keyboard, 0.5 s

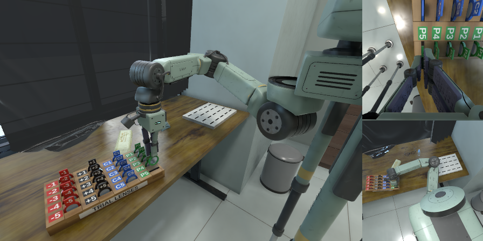R -86 336 452, 0 100 0, -61 0 79, 3. Base. Camera 451, 1 44 90, 100 -2 0

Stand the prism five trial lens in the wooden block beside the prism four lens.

> f34 x3
